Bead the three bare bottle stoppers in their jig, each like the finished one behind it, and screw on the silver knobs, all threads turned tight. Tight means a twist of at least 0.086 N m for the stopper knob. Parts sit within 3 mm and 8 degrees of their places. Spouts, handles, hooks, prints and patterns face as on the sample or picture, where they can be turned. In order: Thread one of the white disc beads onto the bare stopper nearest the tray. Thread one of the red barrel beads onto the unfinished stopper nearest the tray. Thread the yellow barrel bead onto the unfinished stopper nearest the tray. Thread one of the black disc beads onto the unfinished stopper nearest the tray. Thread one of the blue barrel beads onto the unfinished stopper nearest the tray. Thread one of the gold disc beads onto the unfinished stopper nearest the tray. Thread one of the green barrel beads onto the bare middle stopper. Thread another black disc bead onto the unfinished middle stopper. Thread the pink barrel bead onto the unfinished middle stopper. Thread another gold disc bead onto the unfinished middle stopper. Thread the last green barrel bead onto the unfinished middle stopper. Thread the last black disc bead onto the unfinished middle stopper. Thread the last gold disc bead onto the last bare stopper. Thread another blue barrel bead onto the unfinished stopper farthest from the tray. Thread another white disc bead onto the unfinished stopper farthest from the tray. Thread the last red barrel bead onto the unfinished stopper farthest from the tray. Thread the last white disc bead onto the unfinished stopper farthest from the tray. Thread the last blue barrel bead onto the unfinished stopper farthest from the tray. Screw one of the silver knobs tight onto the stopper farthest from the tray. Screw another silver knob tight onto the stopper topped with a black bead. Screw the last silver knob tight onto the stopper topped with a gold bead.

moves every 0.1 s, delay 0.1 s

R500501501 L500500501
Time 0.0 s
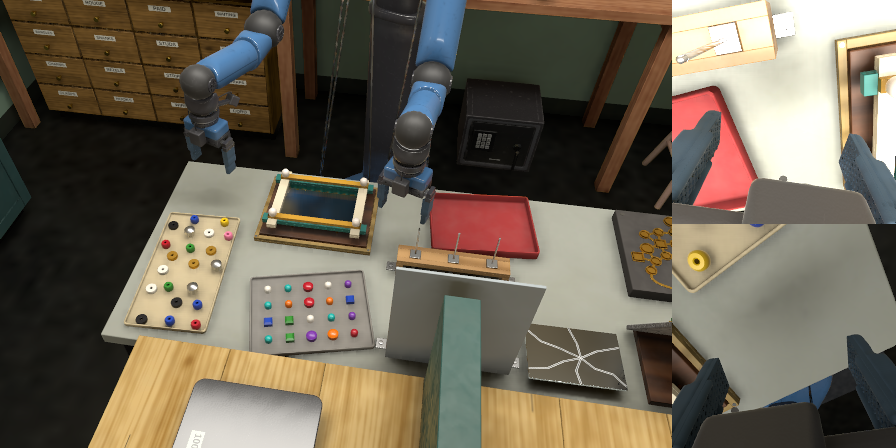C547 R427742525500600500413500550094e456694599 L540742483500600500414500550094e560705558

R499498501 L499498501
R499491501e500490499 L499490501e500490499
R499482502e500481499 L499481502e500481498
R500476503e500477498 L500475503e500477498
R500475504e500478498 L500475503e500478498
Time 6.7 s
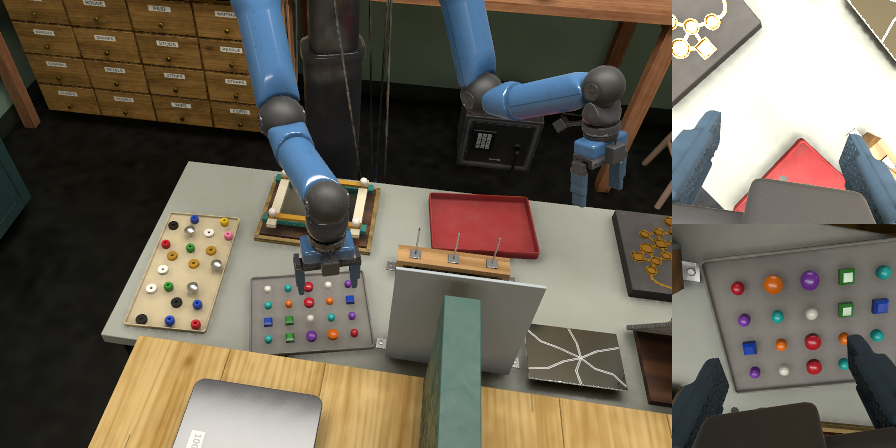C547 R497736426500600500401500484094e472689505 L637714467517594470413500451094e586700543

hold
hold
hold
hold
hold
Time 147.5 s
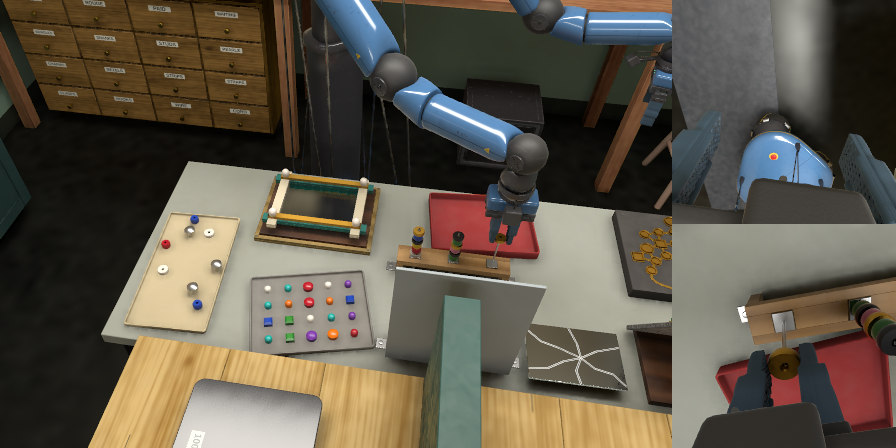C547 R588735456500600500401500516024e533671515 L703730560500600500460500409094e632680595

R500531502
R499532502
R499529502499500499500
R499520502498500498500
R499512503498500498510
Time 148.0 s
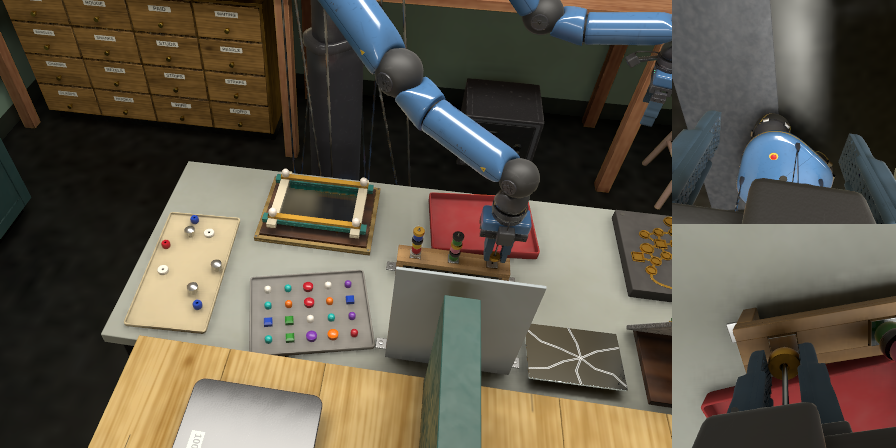C547 R588751456500600500401500516024e536666512 L703730560500600500460500409094e632680595

R499505503498500498506
hold
hold
hold
hold
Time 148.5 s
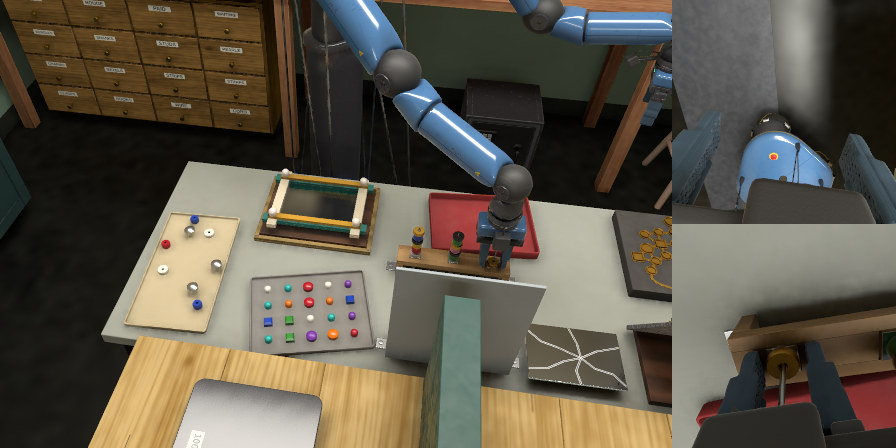C547 R588755456503600497401503516030e534668513 L703730560500600500460500409094e632680595

hold
hold
R497495498
R494490492
R487483484502500502500
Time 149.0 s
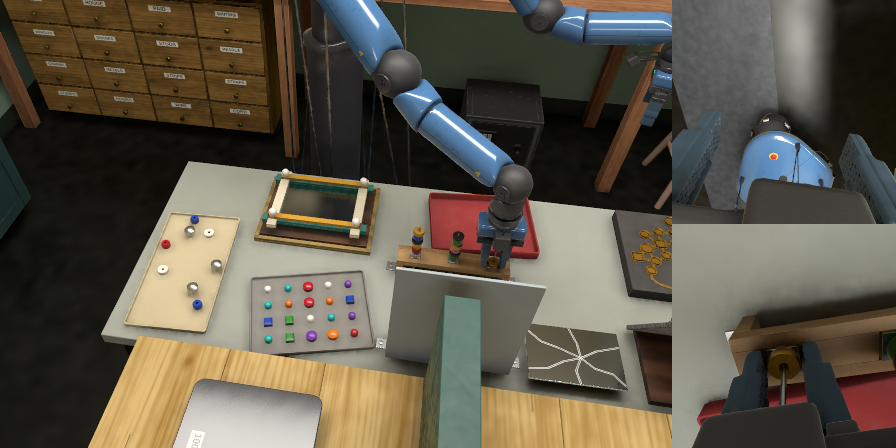C547 R588754455503600497401503516030e534668513 L703730560500600500460500409094e632680595

R478479479503500503500
R470479479
R464483482
R459484485
R454485488
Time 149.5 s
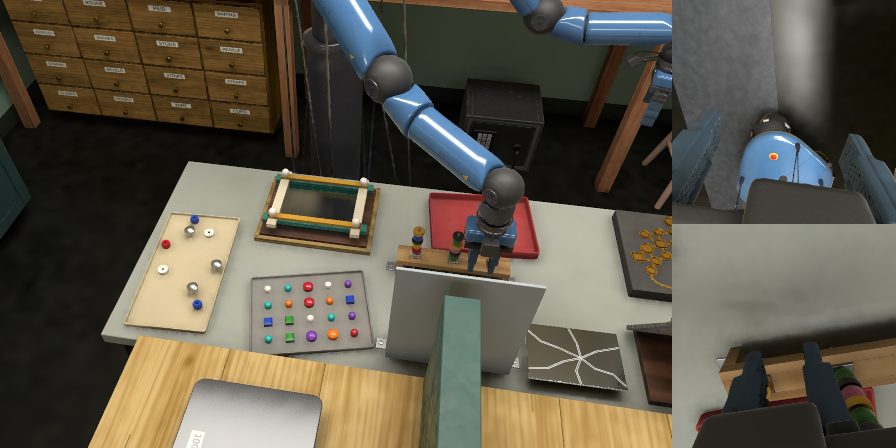C547 R575744444500600500401500517030e528669508 L703730560500600500460500409094e632680595

R450488491
R448490492
R448492493
R448494495
R448495496
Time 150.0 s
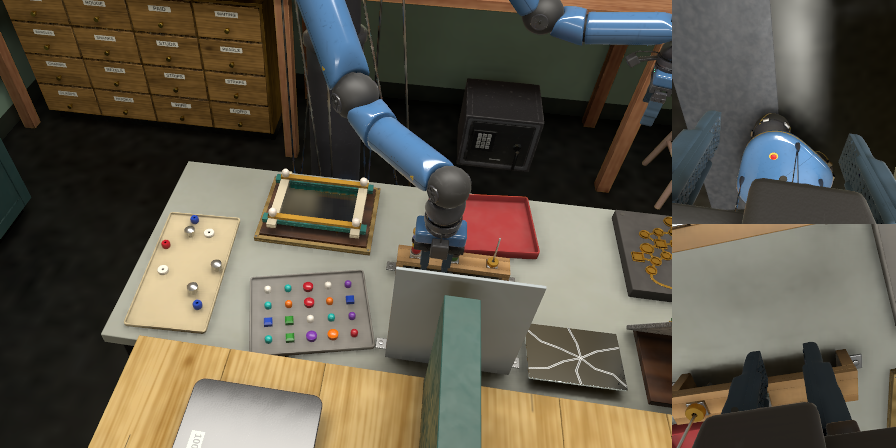C547 R548738437501600500401501517030e512681511 L703730560500600500460500409094e632680595

R447496497
R447497499
R447498500
R447499500
R447500500
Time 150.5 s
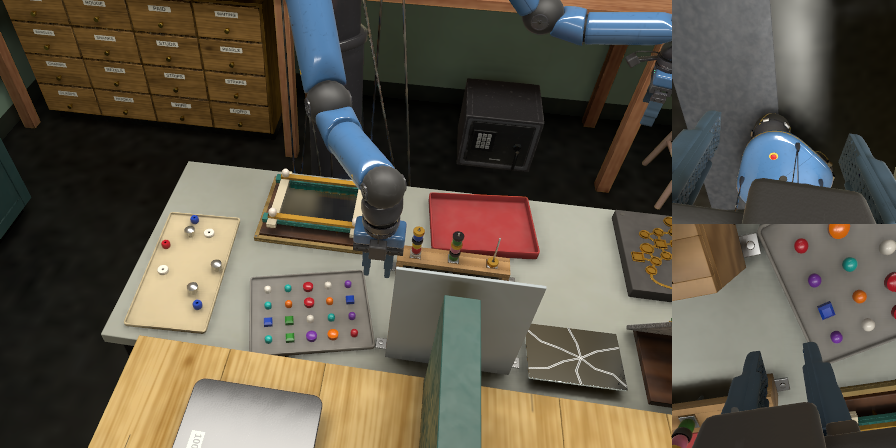C547 R519735435501600500401501516030e498687514 L703730560500600500460500409094e632680595

R448501500
R448502502
R448503502
R447504502
R447505503
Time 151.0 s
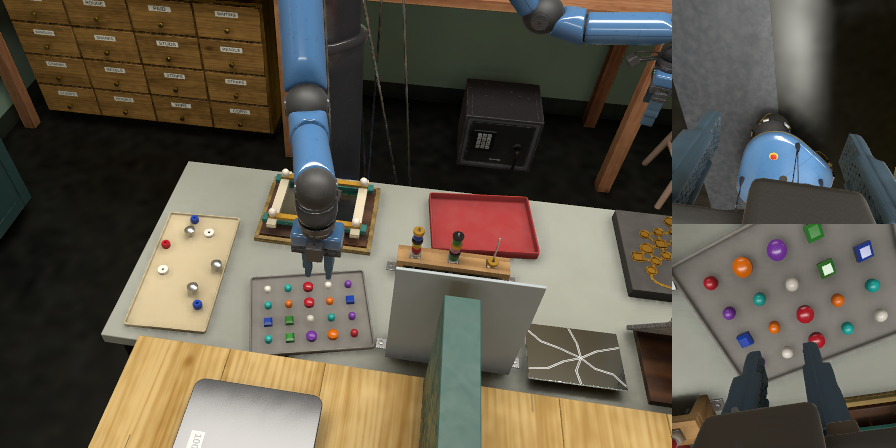C547 R490736435501600500401501517030e486690517 L703730560500600500460500409094e632680595

R448507503
R448509503
R448510503
R449511504
R450513504
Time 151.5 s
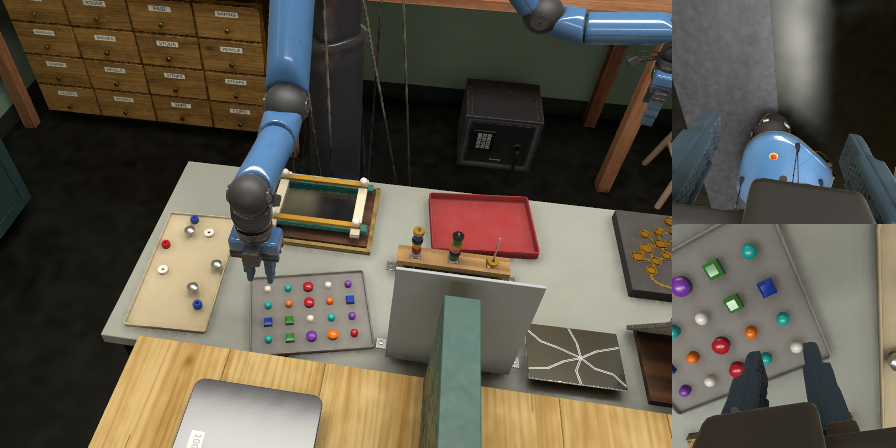C547 R460741436501600500401501517030e475690517 L703730560500600500460500409094e632680595

R451517504
R452520504
R457523504
R464526503
R476523503
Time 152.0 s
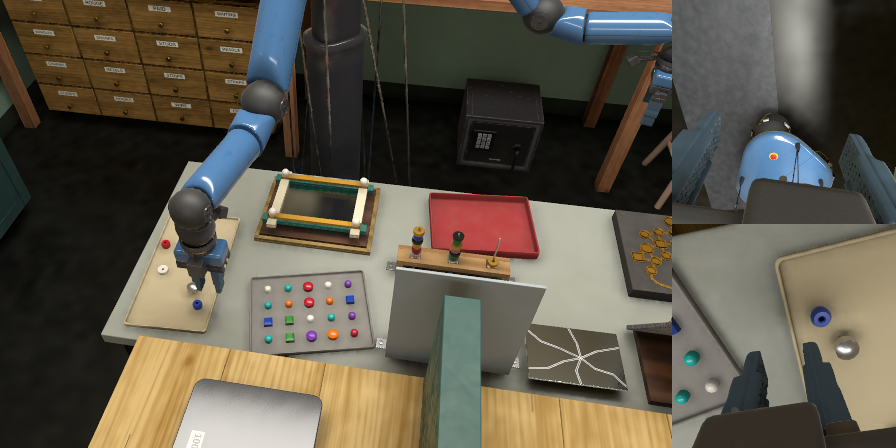C547 R433751437501600500401501517030e464686514 L703730560500600500460500409094e632680595

R487517503
R496509503
R500502503
hold
hold
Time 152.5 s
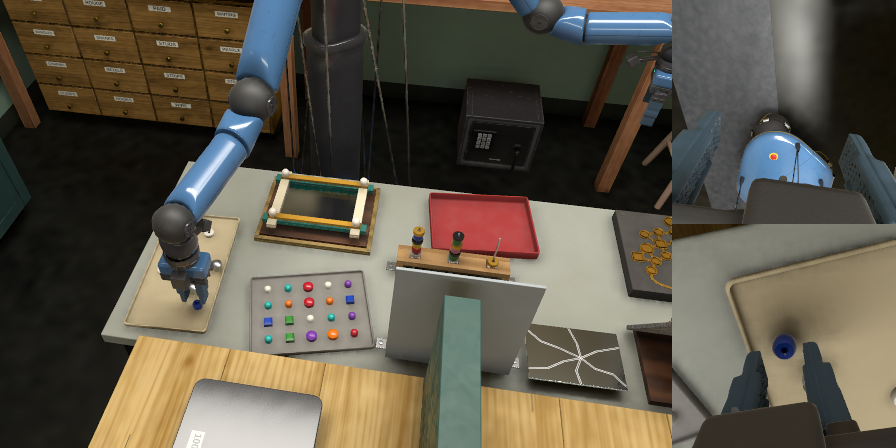C547 R426760437500600500401500517030e460682511 L703730560500600500460500409094e632680595

hold
hold
hold
R501498502
hold
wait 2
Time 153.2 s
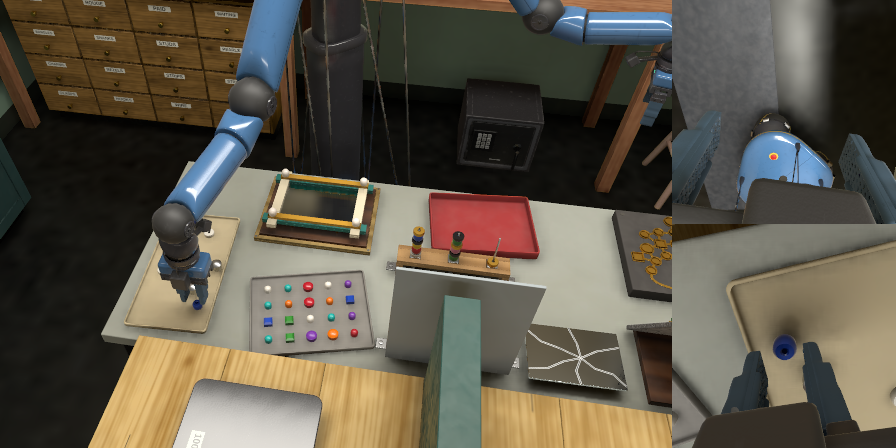C547 R426759436500600500401500517030e460682511 L703730560500600500460500409094e632680595

R501503504
R501508505
R502512505
R502514504
R502511504
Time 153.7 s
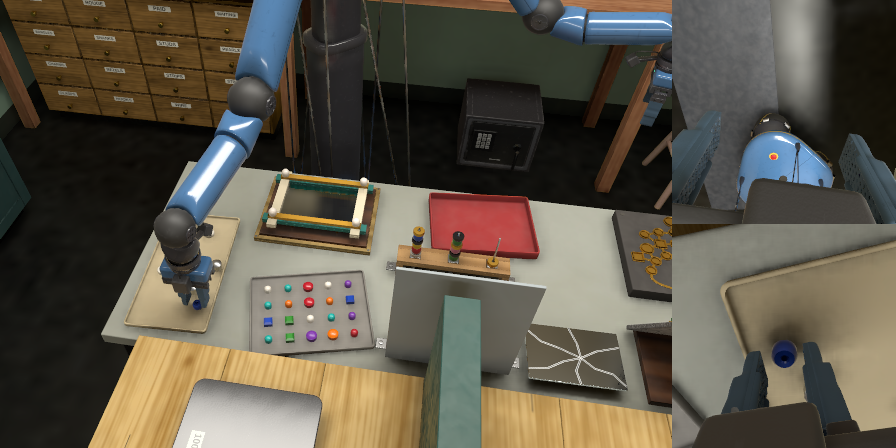C547 R426764437500600500401500517030e459681510 L703730560500600500460500409094e632680595

R502506504
R502502504
hold
hold
R501497505500501500482
hold
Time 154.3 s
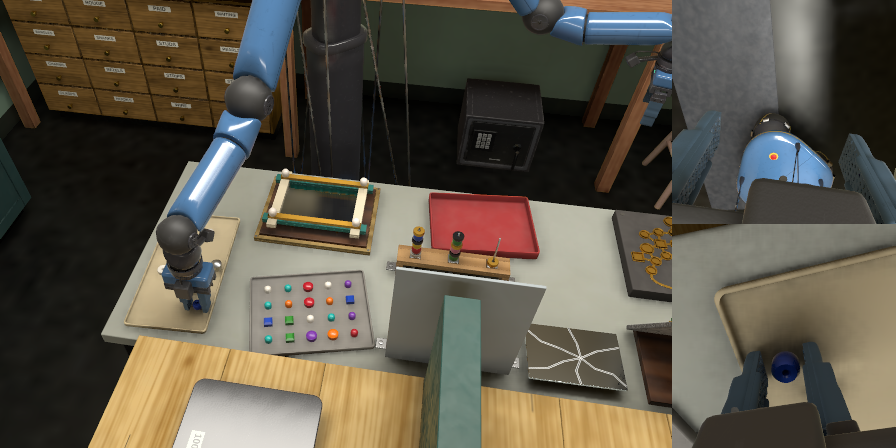C547 R426767437500600500401500517030e458679508 L703730560500600500460500409094e632680595

hold
hold
hold
hold
hold
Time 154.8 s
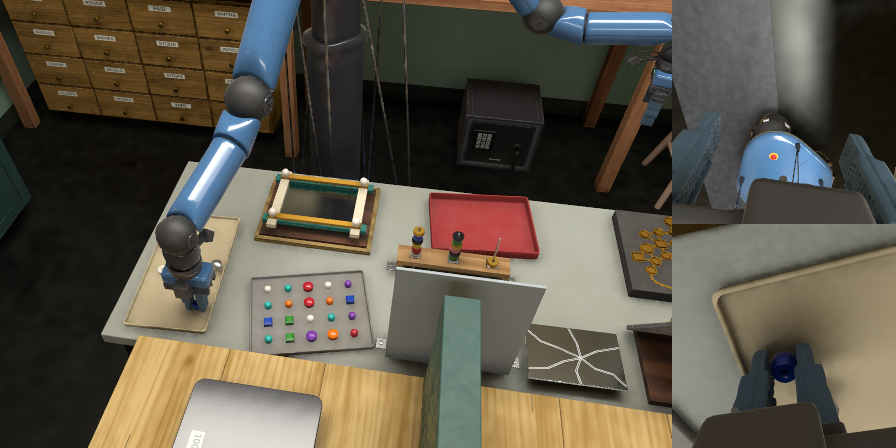C547 R426768437500600500402500517020e458679508 L703730560500600500460500409094e632680595

R502492504
R504484504499500500490
R511475505
R519467505
R530465506
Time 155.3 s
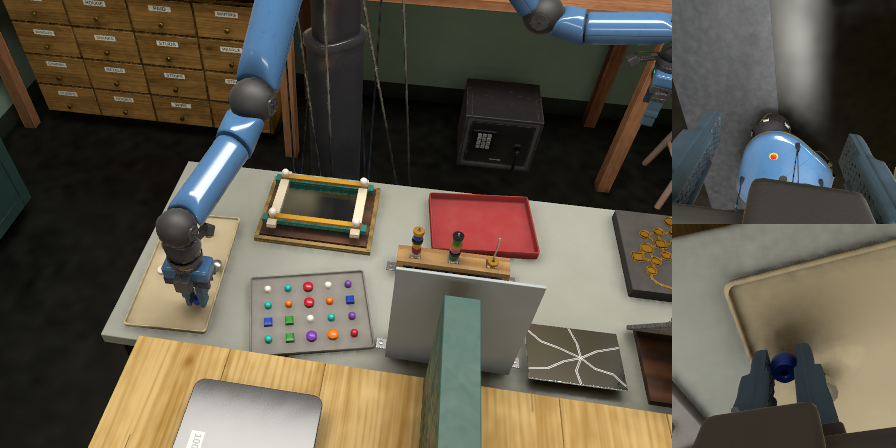C547 R427761437500600499402500517020e461683512 L703730560500600500460500409094e632680595

R539468507
R545473507
R548478507
R550482507
R551484508
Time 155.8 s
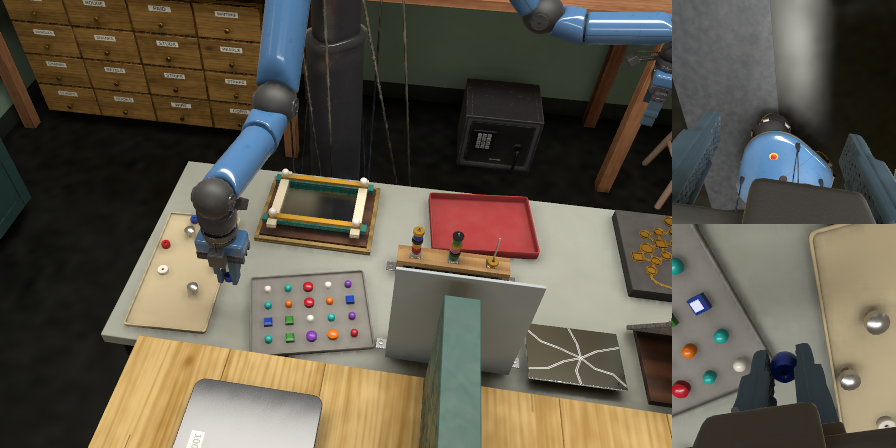C547 R448745440500600499402500517020e471691520 L703730560500600500460500409094e632680595

R552486508
R552488508
R552490508
R552491508
R552492508
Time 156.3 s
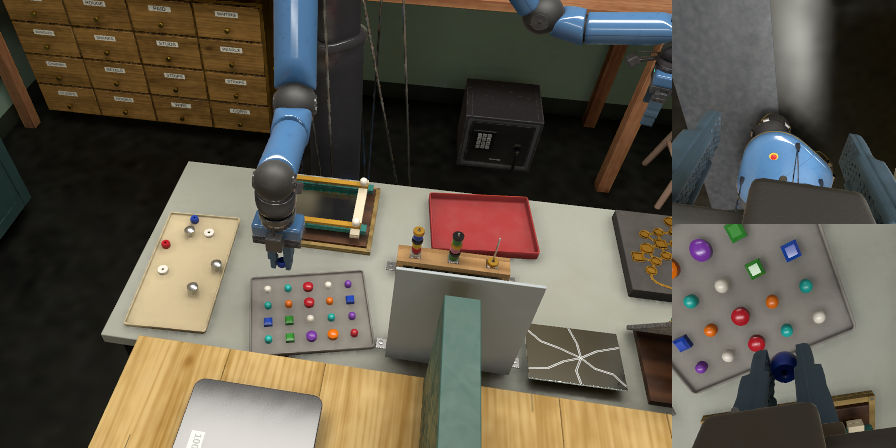C547 R476738443500600499402500517020e482694524 L703730560500600500460500409094e632680595

R552492508
R552493508
R552494508
R552495508
R552496508
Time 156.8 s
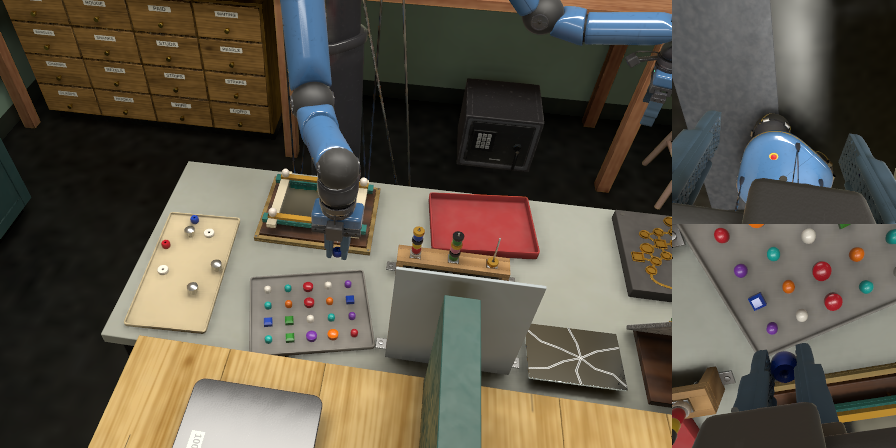C547 R505734446500600500402500518020e491694525 L703730560500600500460500409094e632680595

R552496508
R552497508
R552497508
R553498508
R553498508
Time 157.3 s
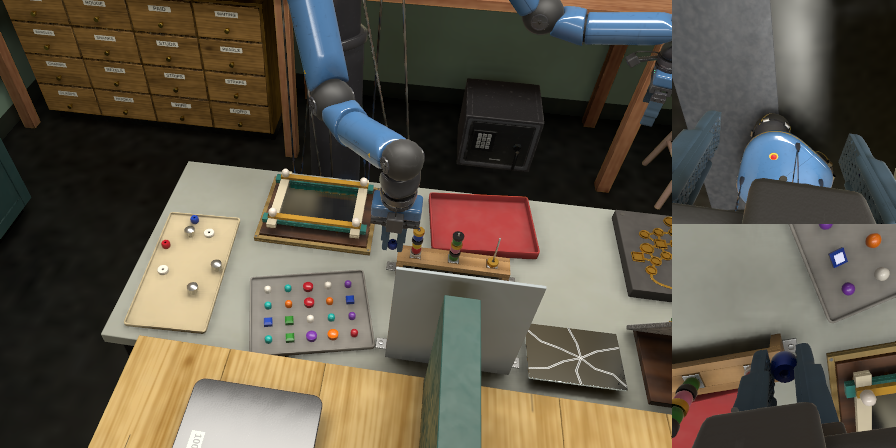C547 R533732449500600500402500518020e502691523 L703730560500600500460500409094e632680595

R552498508
R552498508
R552499509
R552500509
R551500508
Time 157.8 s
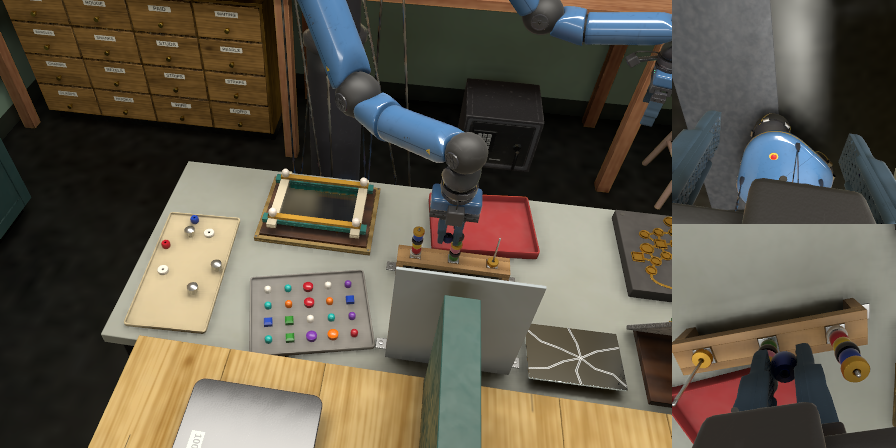C547 R562731453500600500402500518020e517684519 L703730560500600500460500409094e632680595

R548499507
R542499507
R530500506
R518500504
R508500503
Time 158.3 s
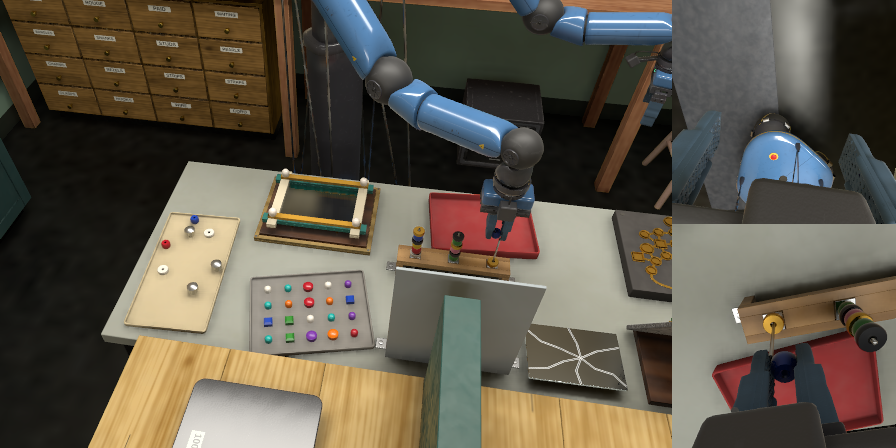C547 R586731456500600500402500517020e531673516 L703730560500600500460500409094e632680595

hold
hold
hold
hold
hold
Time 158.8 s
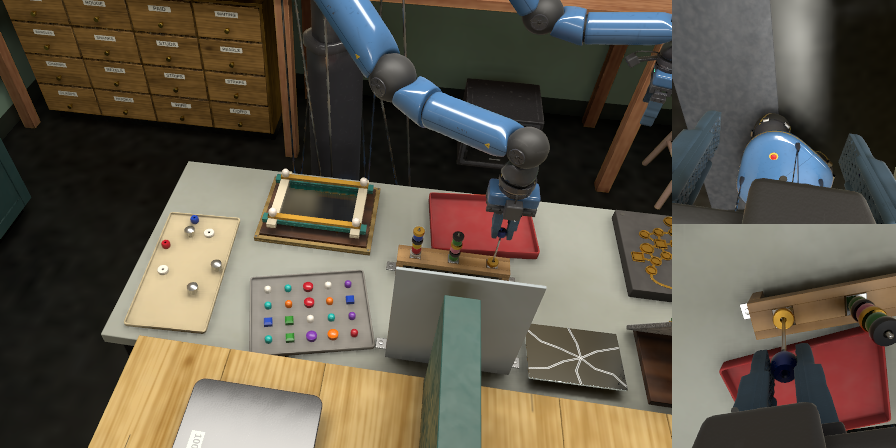C547 R588731456500600500402501517020e532672515 L703730560500600500460500409094e632680595

hold
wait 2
R500503502
R500505502
R500506502
R500507502
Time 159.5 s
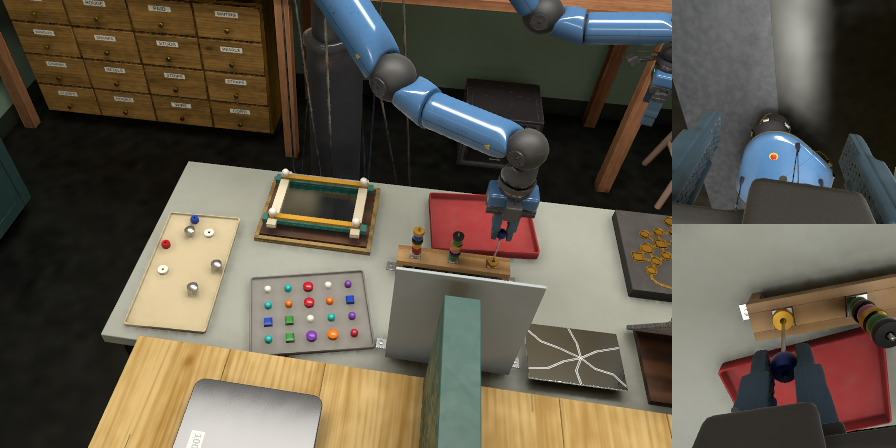C547 R588732456500600500402500517020e533672515 L703730560500600500460500409094e632680595

R500510502
R500514502
R500522502
R500528502
R500529502
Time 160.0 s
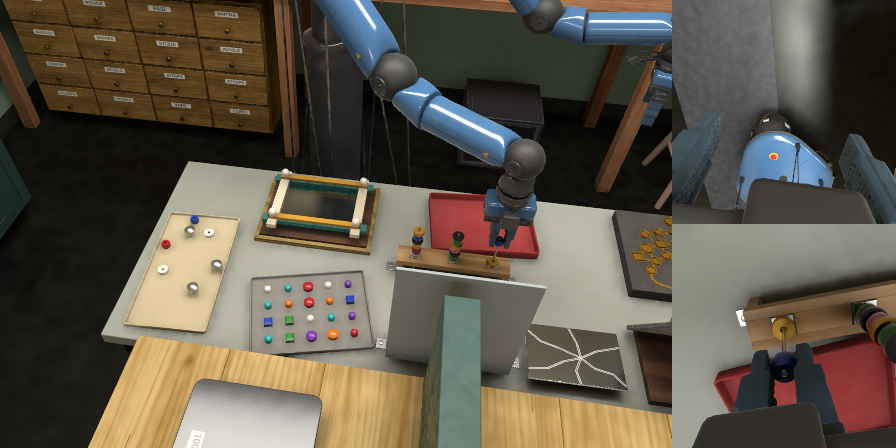C547 R588740456500600500402500517020e533671515 L703730560500600500460500409094e632680595

R500525502
R499517503
R499509503499499500514
R498504503
hold
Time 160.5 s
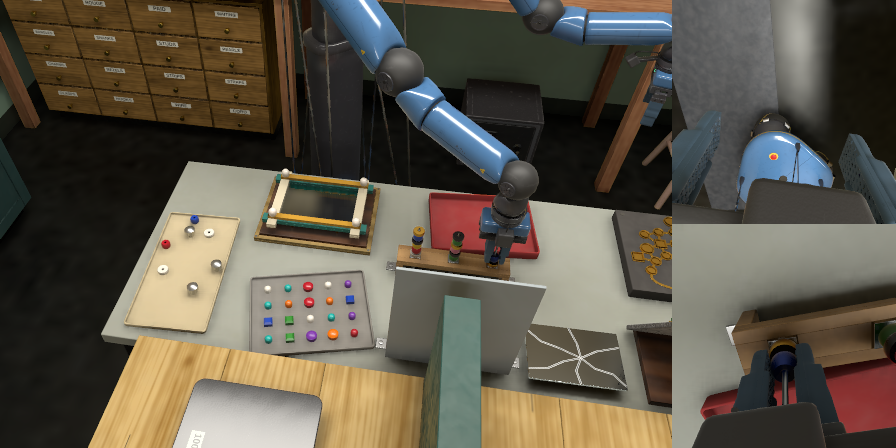C547 R588752456500600500401500517020e536667512 L703730560500600500460500409094e632680595

hold
hold
hold
hold
hold
R498496498
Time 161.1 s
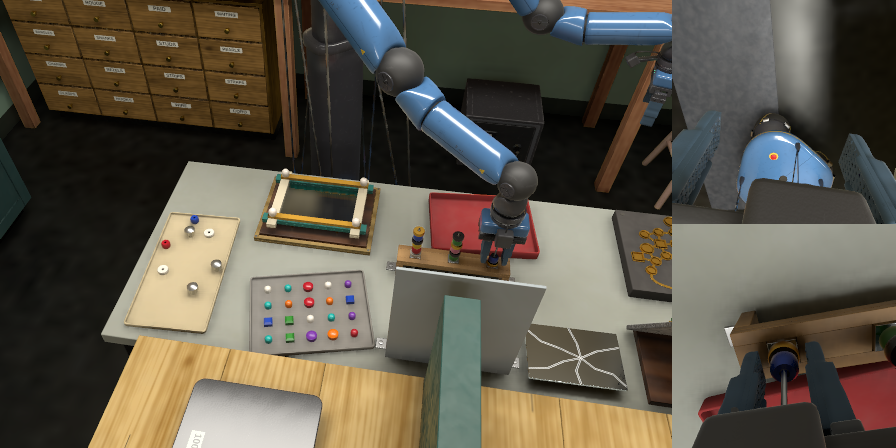C547 R588752456500600499401500517034e536667512 L703730560500600500460500409094e632680595

R495491493
R487483485
R478479480501500500500
R467478480
R459480485
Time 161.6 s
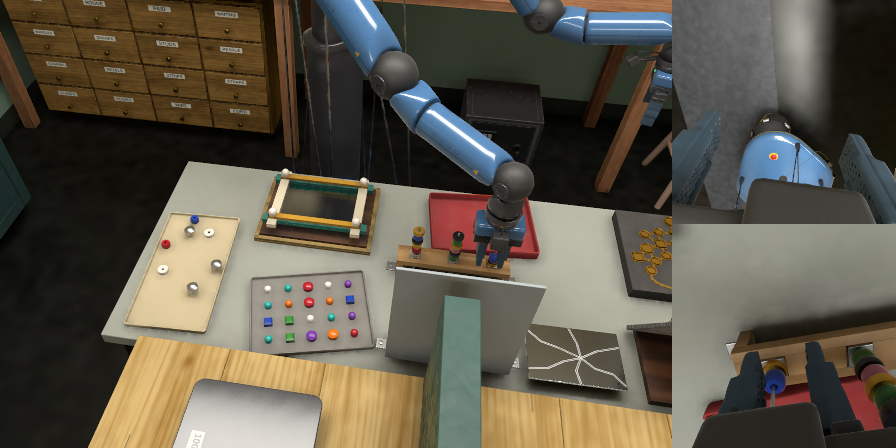C547 R581744448500600500401500517034e532667510 L703730560500600500460500409094e632680595

R453484491
R450486495
R448489498
R448492500
R447495503
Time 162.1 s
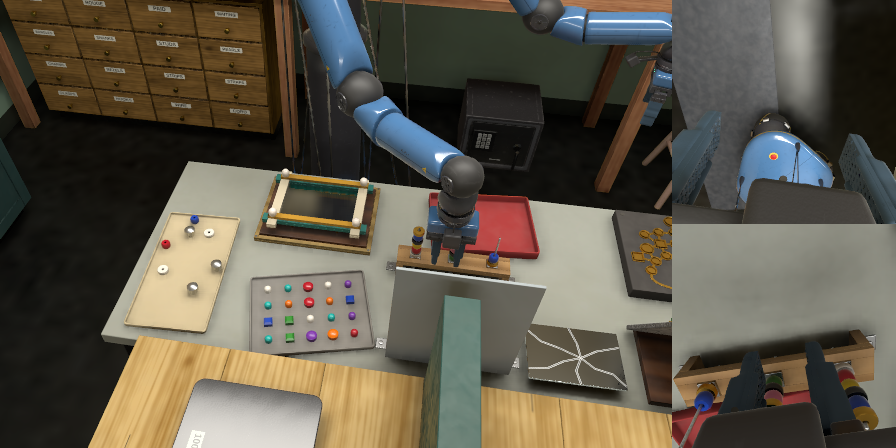C547 R555736443501600500401501517034e516681513 L703730560500600500460500409094e632680595

R447496504
R448496505
R448497506
R448499507
R448500508
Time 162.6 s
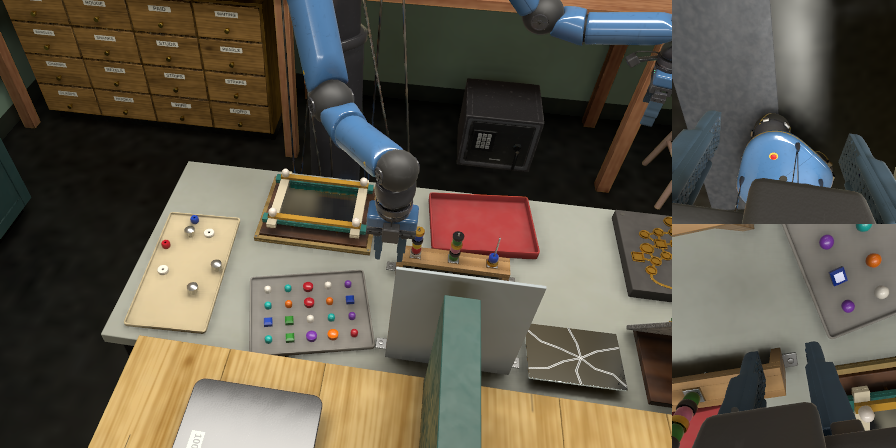C547 R525734445501600500401501517034e501690520 L703730560500600500460500409094e632680595

R448501508
R448501508
R448502508
R448503509
R449504510
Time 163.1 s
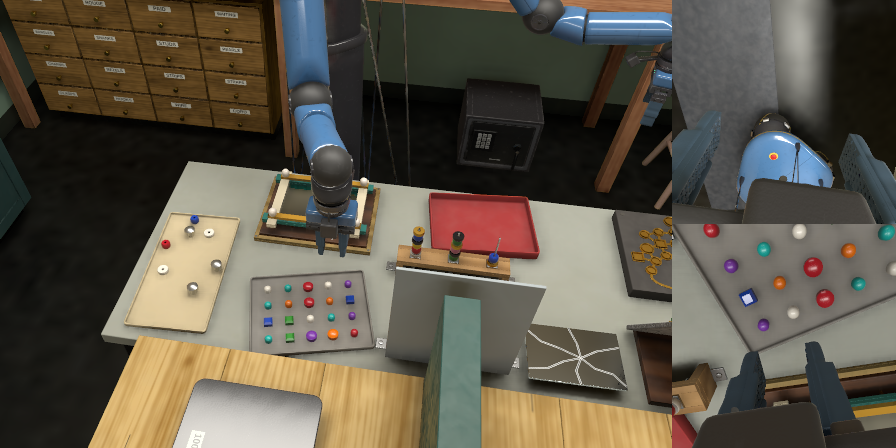C547 R496735448501600500401501517034e489695527 L703730560500600500460500409094e632680595

R449505510
R449506510
R449506509
R449507510
R449509510
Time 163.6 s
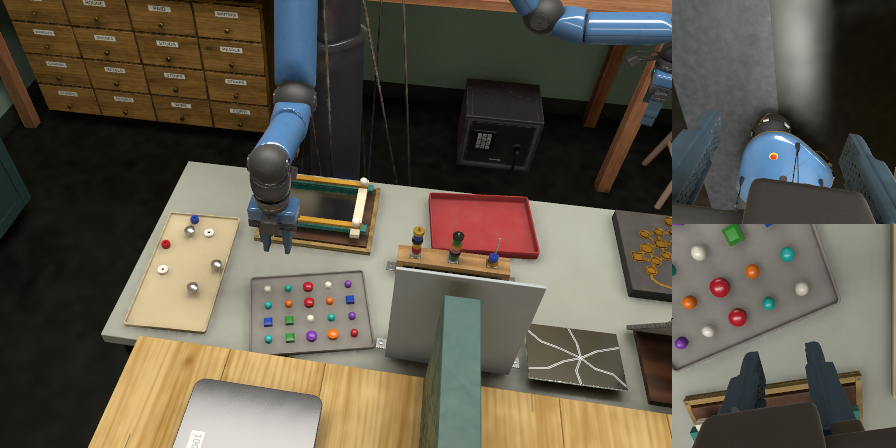C547 R468737453501600500401501517034e480697533 L703730560500600500460500409094e632680595

R450510510
R450510509
R450511509
R450513509
R450514509
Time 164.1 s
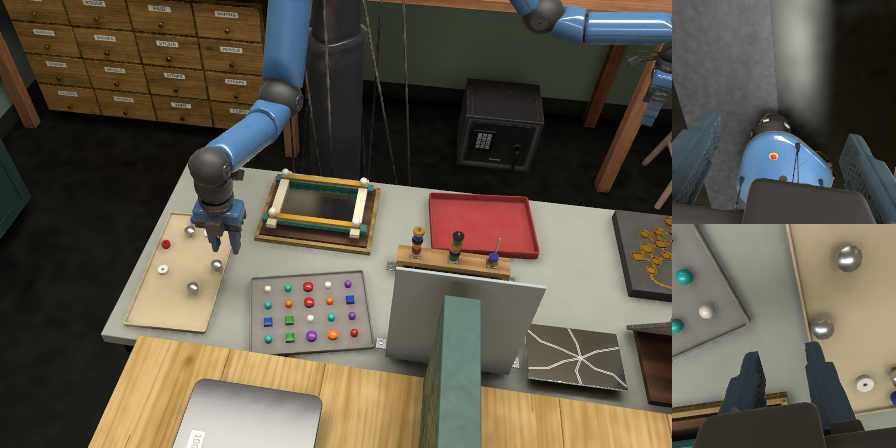C547 R440744458501600500401501517034e472697534 L703730560500600500460500409094e632680595

R451515509
R452517508
R453519507
R456520506
R462519505
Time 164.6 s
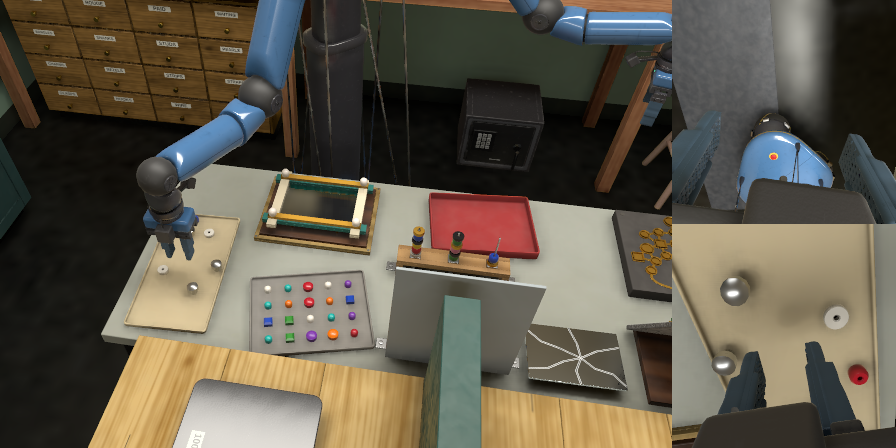C547 R413753461501600500401501517034e461694530 L703730560500600500460500409094e632680595

R473515504
R485509503
R494504502
hold
R501499502
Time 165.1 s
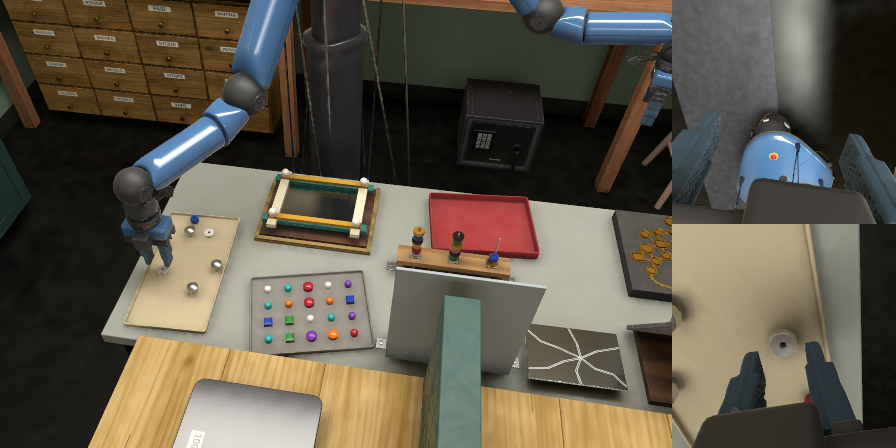C547 R402760462500600500401500517034e453689526 L703730560500600500460500409094e632680595

hold
hold
hold
R502504502
R502510502
R501514502
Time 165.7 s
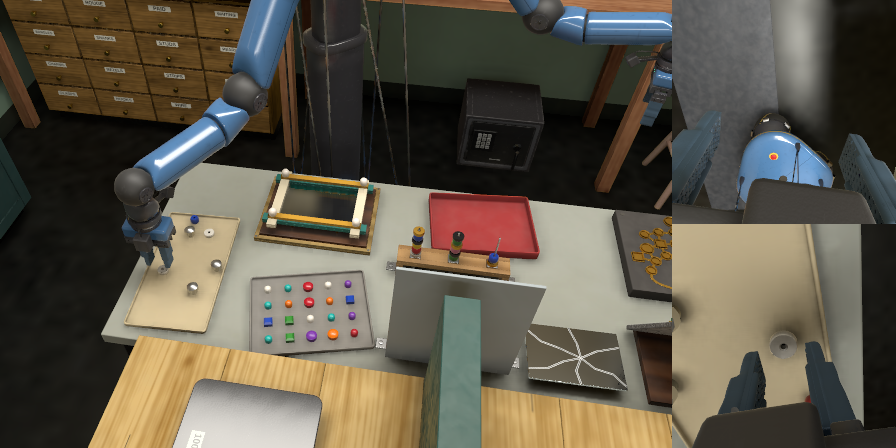C547 R402761462500600500401500517034e453689526 L703730560500600500460500409094e632680595

R501515502
R501512502
R501509503
hold
hold
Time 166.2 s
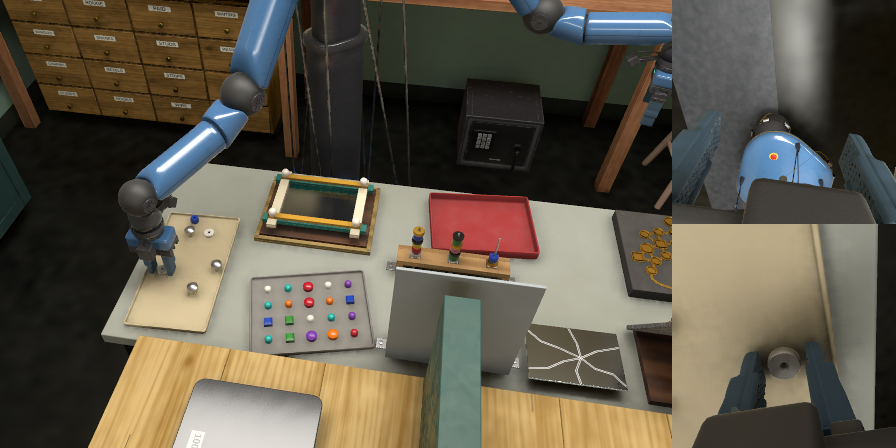C547 R402768462500600500401500517034e452688525 L703730560500600500460500409094e632680595

R502499502
R502499502499500500483
hold
hold
hold
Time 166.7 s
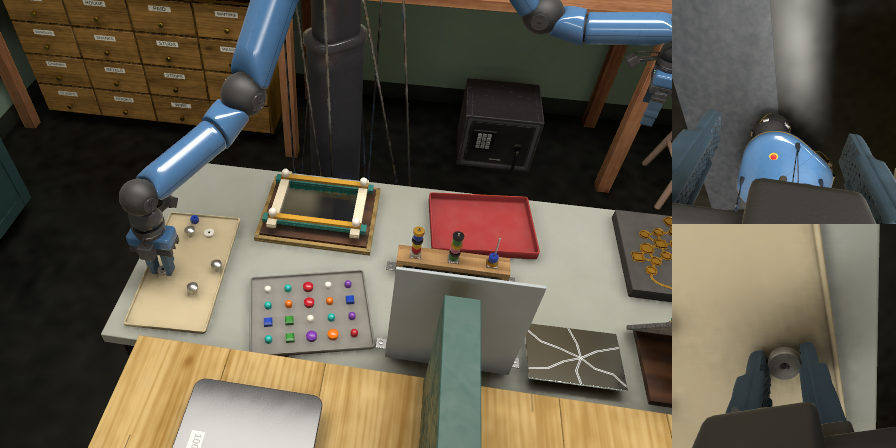C547 R402768462500600500401500517025e453689526 L703730560500600500460500409094e632680595

hold
R503494502
R507487502
R519481502
R531477501
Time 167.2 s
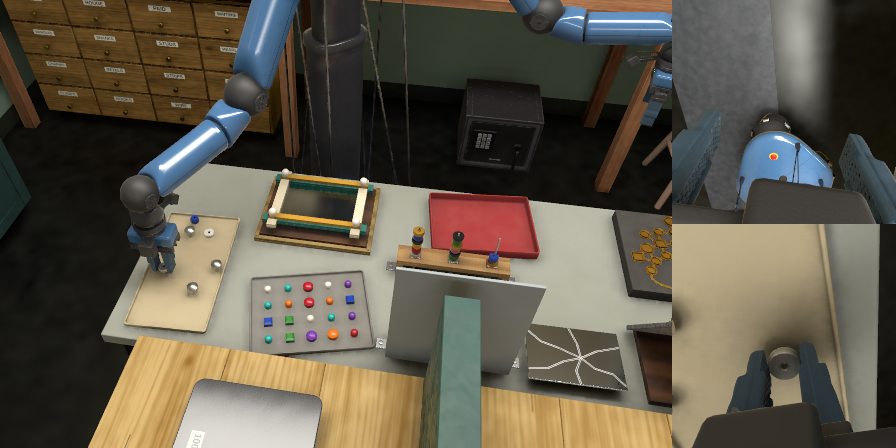C547 R404764462500600499401500517025e454690527 L703730560500600500460500409094e632680595

R542475501
R548476500
R551479500
R552481500
R552482500
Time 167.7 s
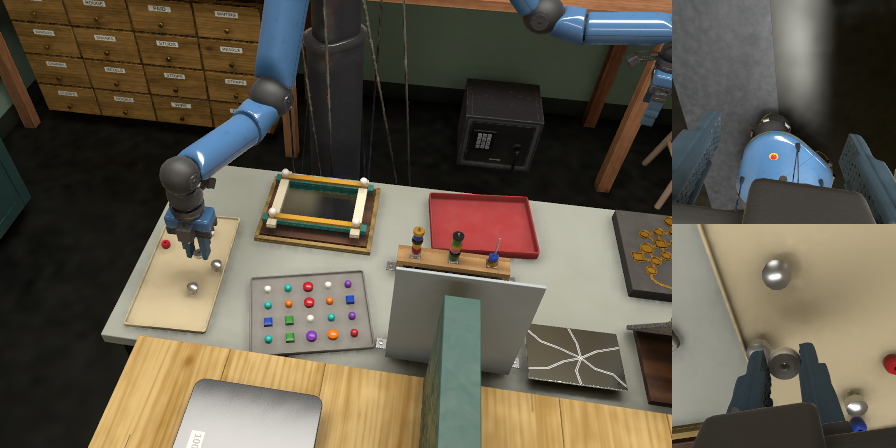C547 R428751461499600499401500517025e467696534 L703730560500600500460500409094e632680595

R553483501
R554484501
R554485500
R554486500
R554488500
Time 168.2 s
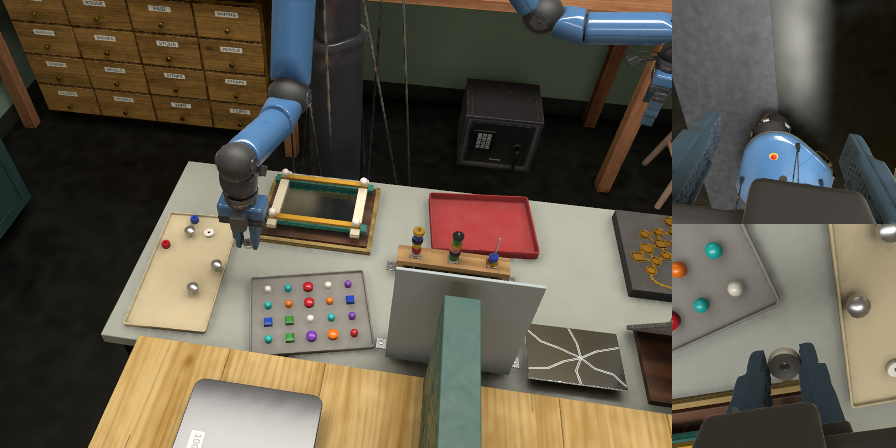C547 R457742460500600499401500517025e477699539 L703730560500600500460500409094e632680595

R554489500
R555489500
R555490500
R555491500
R555491500
